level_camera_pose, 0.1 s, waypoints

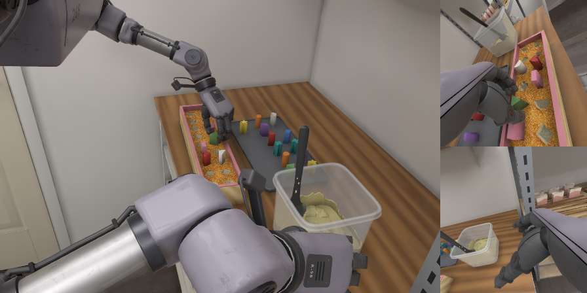R 127 401 359, 2 68 73, 99 7 -9, 96, tips 15 -12 123, 26 105 124, 5 106 125, -16 106 122, -40 102 103. L 0 614 971, 2 100 1, -65 1 76, 41, tips 15 -18 125, 23 -74 126, 5 -74 125, -11 -40 66, -27 -38 59. Base. Camera 698, 1 56 83, 100 -3 0
R532600340502568573599507491096t500500500i500500500m500500500r500500500l500500500 L500653493502600501435501576041t500500500i500500500m500500500r500500500l500500500 B500500500

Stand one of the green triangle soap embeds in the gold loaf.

R532600340502569573599507491096 L500653493502600501435501576040t500499499m500499500r500500499
